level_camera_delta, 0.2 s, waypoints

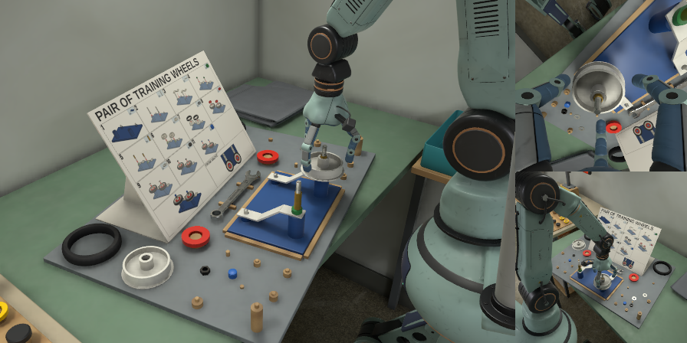R 145 513 889, 0 100 0, -99 0 14, 101, tips 0 -58 147, 50 29 147, -51 29 147. Base. Camera 644, 0 53 85, 100 0 0

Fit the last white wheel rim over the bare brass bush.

R475471484500500500501t500499500i500500500m499500500 B500500500
